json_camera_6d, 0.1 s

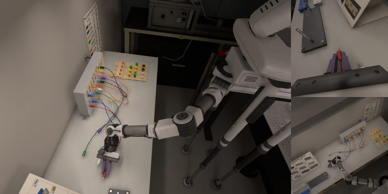R -209 390 884, -21 98 4, -97 -21 8, 15. Base. Camera 1760, 9 -67 -74
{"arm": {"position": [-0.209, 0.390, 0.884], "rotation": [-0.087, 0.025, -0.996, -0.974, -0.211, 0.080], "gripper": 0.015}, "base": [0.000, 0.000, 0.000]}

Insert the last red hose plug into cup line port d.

{"arm": {"position": [-0.209, 0.346, 0.879], "rotation": [-0.114, 0.019, -0.993, -0.965, -0.239, 0.106], "gripper": 0.000}, "base": [0.000, 0.000, 0.000]}
